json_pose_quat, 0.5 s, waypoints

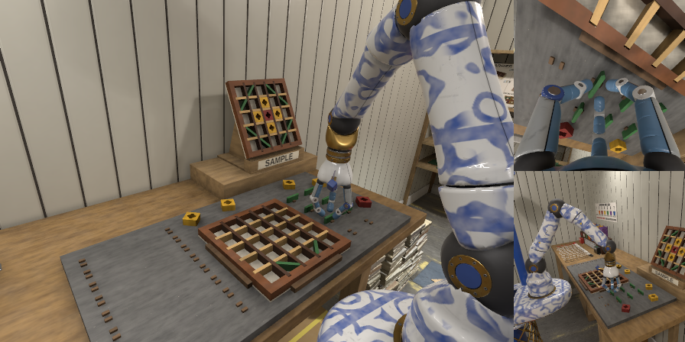R 454 -134 48, 0 0 -100, 98 18 0, 24, tips 0 -20 147, 17 10 147, -17 10 147. Base. Camera -33 403 452, 78 -48 -39, -51 -86 4
{"arm": {"position": [0.454, -0.134, 0.048], "rotation": [0.003, -0.642, -0.767, 0.000], "gripper": 0.024, "thumb": [0.000, -0.020, 0.147], "index": [0.017, 0.010, 0.147], "middle": [-0.017, 0.010, 0.147]}, "base": [0.000, 0.000, 0.000]}

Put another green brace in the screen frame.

{"arm": {"position": [0.454, -0.134, 0.039], "gripper": 0.000, "thumb": [0.000, -0.011, 0.147], "index": [0.009, 0.005, 0.147], "middle": [-0.009, 0.005, 0.147]}}
